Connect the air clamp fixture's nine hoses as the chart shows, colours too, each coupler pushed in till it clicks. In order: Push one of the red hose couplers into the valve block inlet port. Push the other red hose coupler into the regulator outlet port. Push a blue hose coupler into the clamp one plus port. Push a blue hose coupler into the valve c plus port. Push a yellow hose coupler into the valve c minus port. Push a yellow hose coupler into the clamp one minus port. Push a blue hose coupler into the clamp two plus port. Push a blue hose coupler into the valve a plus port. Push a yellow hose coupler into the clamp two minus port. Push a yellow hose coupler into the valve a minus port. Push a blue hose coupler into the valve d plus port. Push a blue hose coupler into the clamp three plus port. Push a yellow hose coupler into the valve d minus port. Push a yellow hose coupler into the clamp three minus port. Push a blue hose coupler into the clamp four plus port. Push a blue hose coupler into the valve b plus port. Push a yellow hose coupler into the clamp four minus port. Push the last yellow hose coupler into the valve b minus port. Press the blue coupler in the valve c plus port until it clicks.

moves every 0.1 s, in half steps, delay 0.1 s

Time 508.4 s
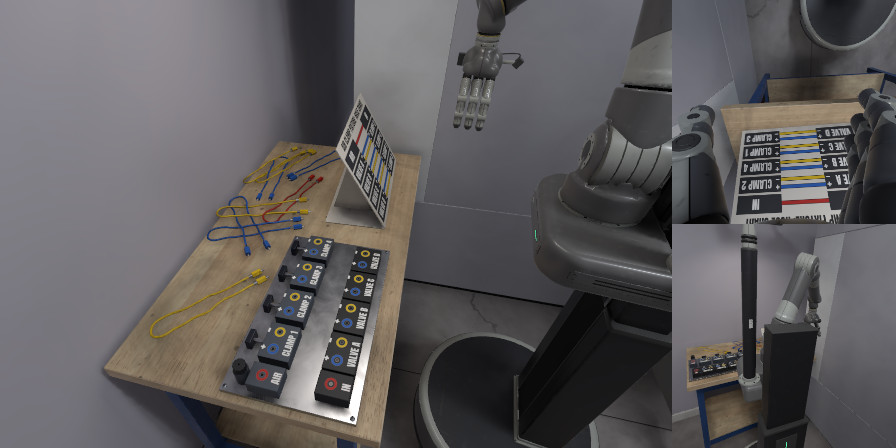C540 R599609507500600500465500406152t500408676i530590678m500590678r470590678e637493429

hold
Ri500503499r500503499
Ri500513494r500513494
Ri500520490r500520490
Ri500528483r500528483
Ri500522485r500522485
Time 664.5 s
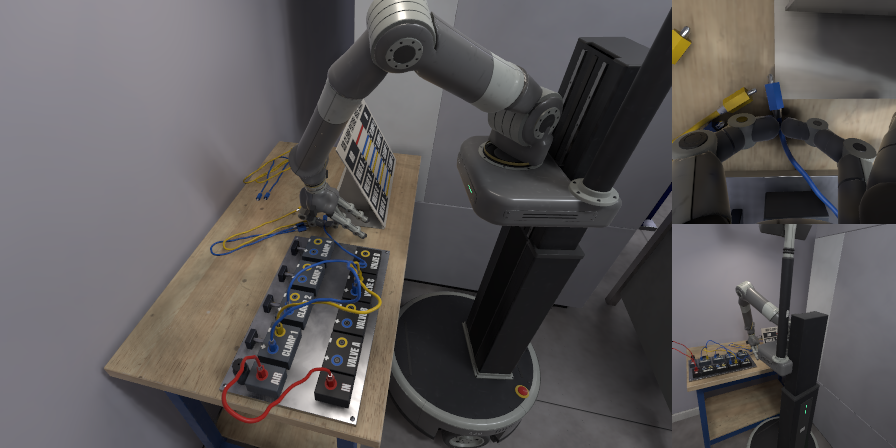C540 R488682464512598519597493475000t500483658i530621661m500506660r470622659e525535414

Rt500506497m500492495r500492506
Rt500507497m500491495r500492506
Ri500498501r500492506
Rt500508496i500496503m500489494r500492505
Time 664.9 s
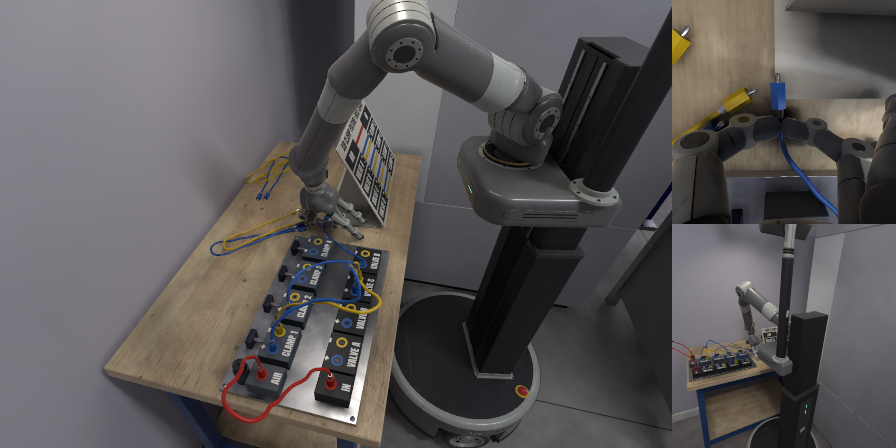C540 R488682464512598519597493475000t500484658i530613667m500506660r470613666e525535414

Ri500495504m500488493r500493504
Rt500509495i500495503r500494503
R500496500i500499500m500487492r500493504
R500490500i500502498m500486492r500493504
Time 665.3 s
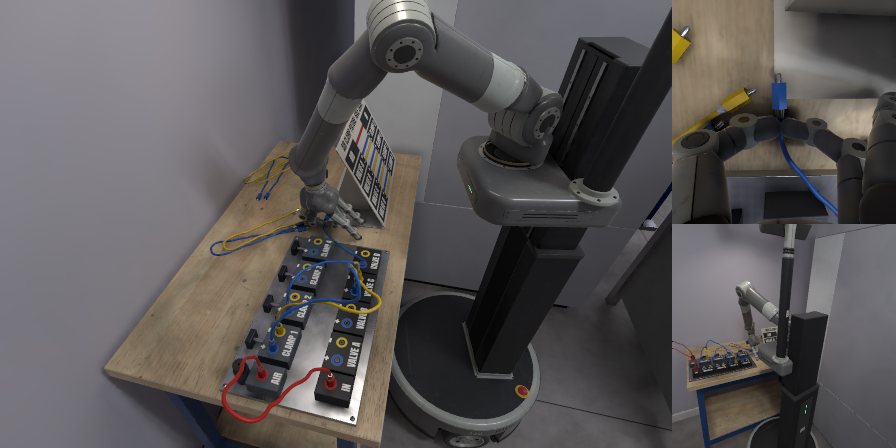C540 R488682464512598519597493475000t500485658i530606672m500506660r470607670e525535414

R500482500t500510494i500507495m500485491
R500474500i500507495
R500468500t500511494i500506496m500484490r500497501
R500464500r500497501
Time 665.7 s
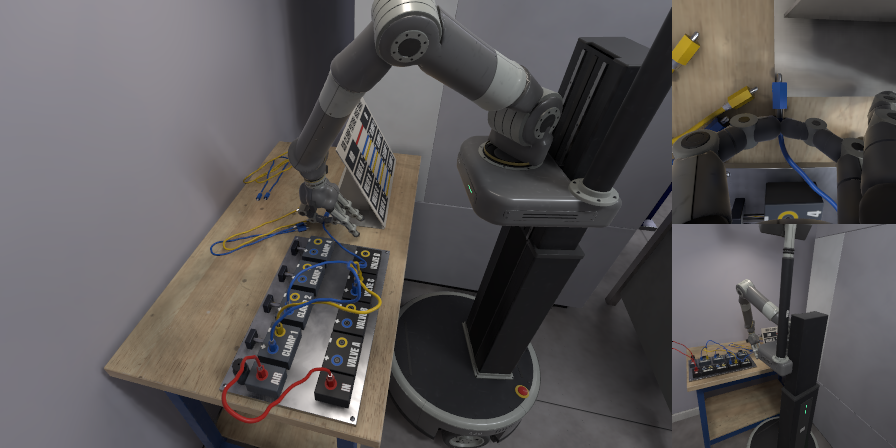C540 R488677464511598519597493475000t500485658i530605672m500505660r470601673e527532414

R500466500t500512493m500483489r500497501
R503476501i500503498m500482489r500498501
R501488502t500513492m500481487r500498501
Rm500480487
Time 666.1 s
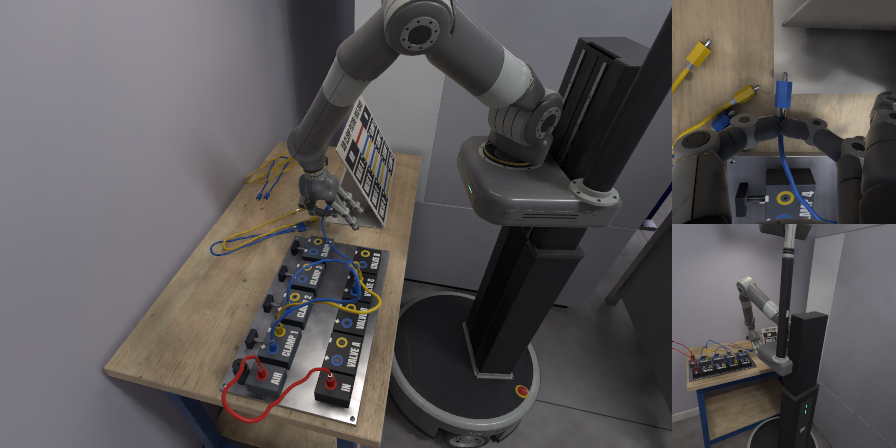C540 R489671464511598519597494475000t500485659i530606672m500506661r470597675e531527413

Rt500514492m500479486
Rt500514491m500479485
R499498498t500515491m500478485r500499501
R499486490m500477484
R497472478t500516490
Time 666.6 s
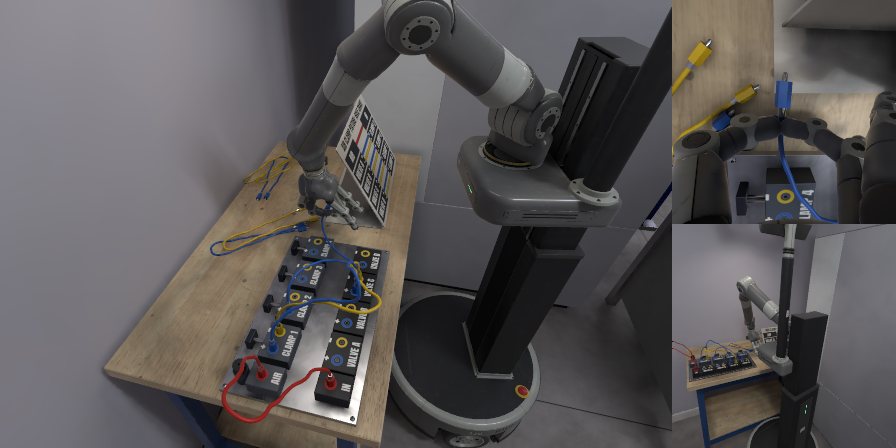C540 R488670463512598519597493475000t500485659i530606672m500506660r470596676e531527413

R496458463m500476483r500499500
R495448455m500475482e537468483
R497440448t500517489
R501434442m500474481
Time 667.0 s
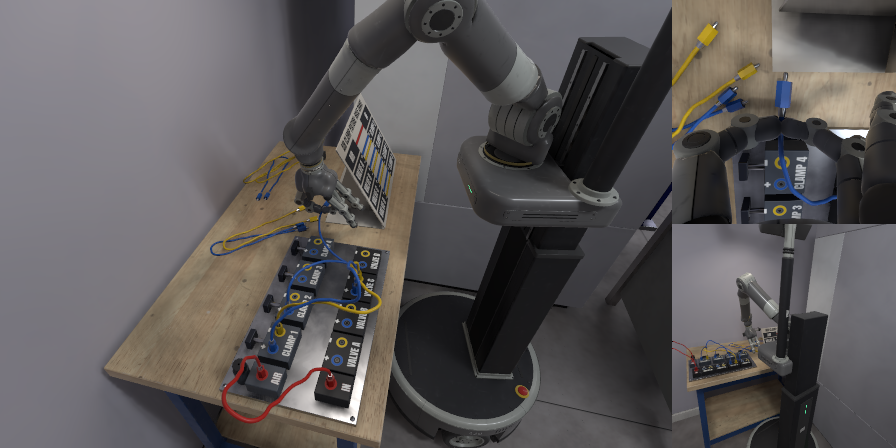C540 R487660455511598519597494475000t500485659i530606672m500506660r470595676e537522410

R508428432t500518488r500501500
R514424425m500473480
R519420421
R523420420499500498500r500499500
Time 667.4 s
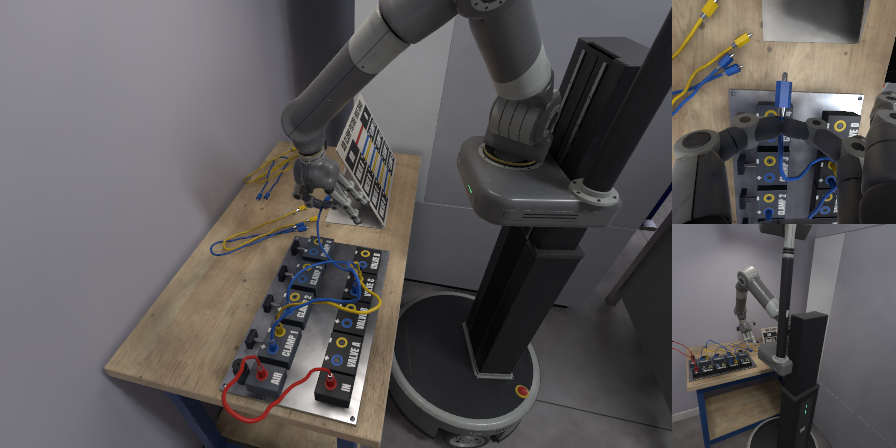C540 R490644440511598519597494475000t500486659i530606672m500506660r470596676e551512404

R523420418497502499500
R523422418494504500500
R524428416488510502500
R526434411480516505500m500472479
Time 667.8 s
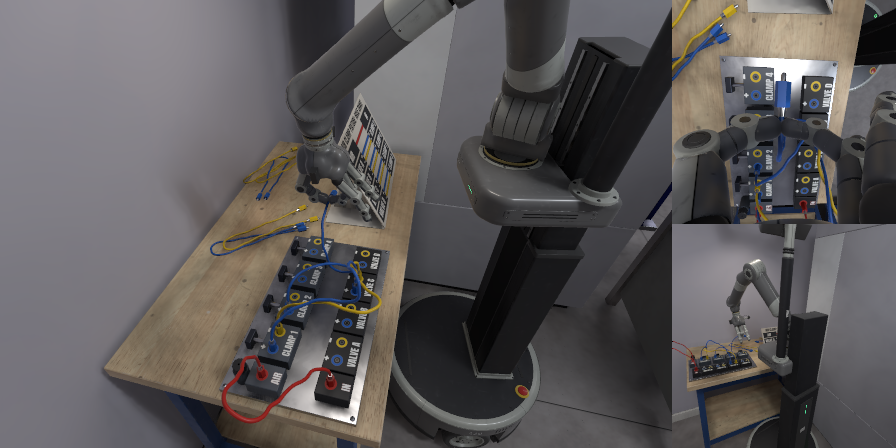C540 R495626421510598515596494473000t500485659i530606672m500506660r470595676e567503404

R529444405475520507500
R529454401473522507500
R530462397474524509500
R531466394474524511500
